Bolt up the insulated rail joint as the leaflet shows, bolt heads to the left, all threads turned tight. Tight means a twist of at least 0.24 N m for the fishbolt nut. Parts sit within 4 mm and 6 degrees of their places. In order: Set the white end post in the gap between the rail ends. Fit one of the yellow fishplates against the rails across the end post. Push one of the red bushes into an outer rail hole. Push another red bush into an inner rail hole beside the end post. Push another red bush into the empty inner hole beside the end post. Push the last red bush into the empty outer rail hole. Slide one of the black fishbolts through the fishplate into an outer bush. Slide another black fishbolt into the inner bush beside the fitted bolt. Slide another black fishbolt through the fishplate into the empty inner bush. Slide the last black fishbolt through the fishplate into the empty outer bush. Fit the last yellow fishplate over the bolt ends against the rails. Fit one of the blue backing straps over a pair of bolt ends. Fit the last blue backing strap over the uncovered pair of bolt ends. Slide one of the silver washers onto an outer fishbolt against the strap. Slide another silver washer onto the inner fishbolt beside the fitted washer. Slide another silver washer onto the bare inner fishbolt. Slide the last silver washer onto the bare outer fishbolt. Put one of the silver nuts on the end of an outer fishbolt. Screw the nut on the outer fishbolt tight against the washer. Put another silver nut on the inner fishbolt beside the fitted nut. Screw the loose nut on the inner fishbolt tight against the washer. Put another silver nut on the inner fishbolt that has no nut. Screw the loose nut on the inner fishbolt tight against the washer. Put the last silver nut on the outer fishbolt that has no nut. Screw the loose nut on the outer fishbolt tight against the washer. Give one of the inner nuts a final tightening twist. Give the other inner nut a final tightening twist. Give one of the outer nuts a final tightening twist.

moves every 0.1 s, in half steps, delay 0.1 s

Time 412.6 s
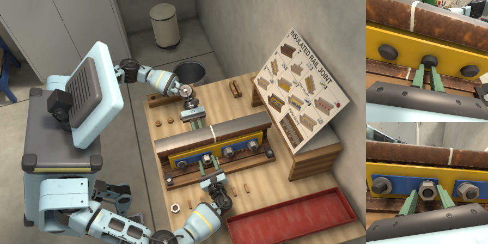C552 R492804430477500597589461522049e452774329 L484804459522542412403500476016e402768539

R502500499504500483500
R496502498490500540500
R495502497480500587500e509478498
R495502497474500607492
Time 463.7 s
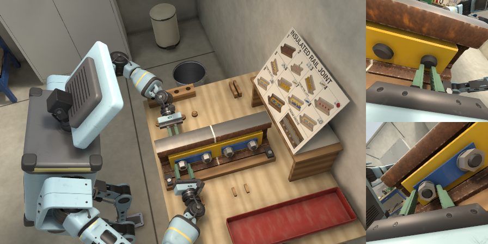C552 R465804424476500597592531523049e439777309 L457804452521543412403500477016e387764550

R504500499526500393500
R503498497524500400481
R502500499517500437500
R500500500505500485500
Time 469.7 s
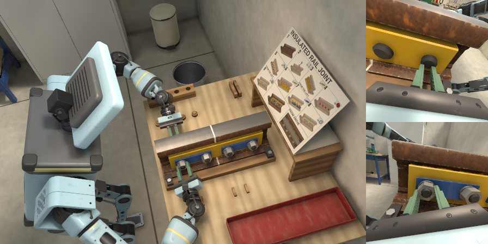C552 R465804424477500597594473523036e437783309 L457804452521543412403500477016e387765550

R496498498474500610500
R496496498474500607500e517468498
R499496498474500607500
R499496498474500607500
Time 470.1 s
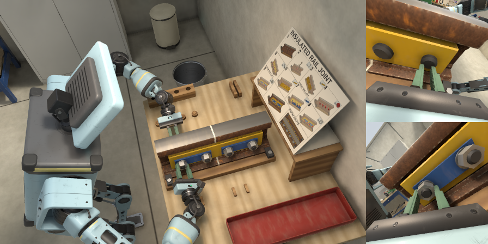C552 R465804424477500597581555519036e441775309 L457804452521543412403500477016e387765550

R499496498474500607500e517468504
R502496499476500600500
R502498499486500563500
R502498499496502522500
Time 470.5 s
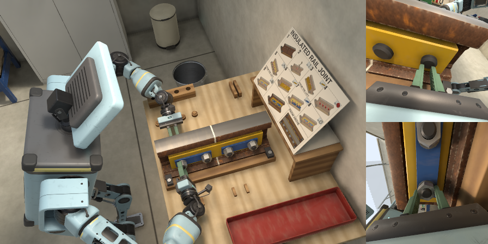C552 R464803424476501597517598504035e444769310 L457804452521543412403500477016e387765550

hold
hold
R502500499503500500513
hold
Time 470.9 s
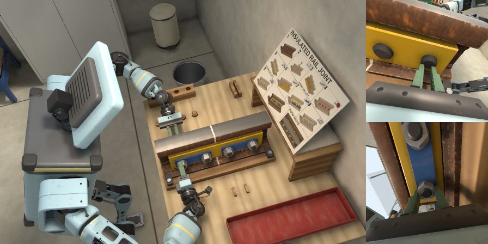C552 R464803424476501597507600501035e445768310 L457804452521543412403500477016e387765550

R502500499500502500500
hold
R500500497502500493500
R500502497511500455500
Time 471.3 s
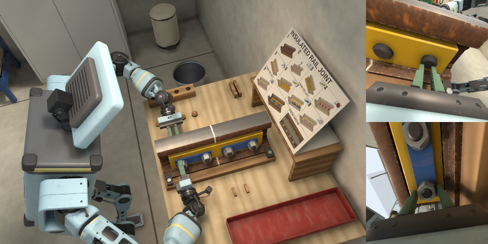C552 R464803424477501597508600501048e445768310 L457804452521543412403500477016e387765550

R502504499521500415500e487524498
R502504499525500395500
R502502499527500391500
R503504497528502393500e485530498
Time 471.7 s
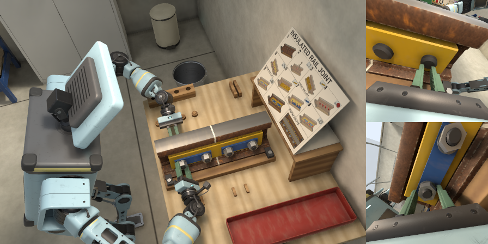C552 R464803424476501597565574515048e442772309 L457804452521543412403500477016e387764550

R503502497527500394500
R502502499526500393500
R503500500527500391500
R504500499527502391500e484530503
